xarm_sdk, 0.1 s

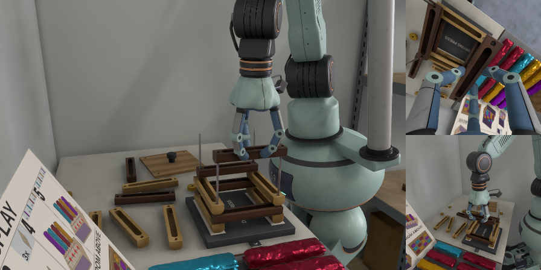R 261 271 199, -1 -3 -100, 1 100 -3, 33, tips 0 -25 148, 21 13 147, -21 13 147. Base. Camera 537 885 444, -26 -92 -31, -96 27 0
arm.set_servo_cartesian([261.3, 271.5, 198.7, -178.4, -0.4, 179.5])
arm.set_gripper_position(200)
arm.move_thumb(0.0, -25.2, 147.7)
arm.move_index(20.9, 13.1, 146.7)
arm.move_middle(-20.5, 13.1, 147.1)
base.move(0.0, 0.0, 0.0)

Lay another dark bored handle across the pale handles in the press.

arm.set_servo_cartesian([261.3, 271.5, 163.7, -178.5, -0.4, 179.5])
arm.set_gripper_position(111)
arm.move_thumb(0.0, -7.5, 140.1)
arm.move_index(15.3, 0.6, 142.2)
arm.move_middle(-15.8, 1.3, 143.1)
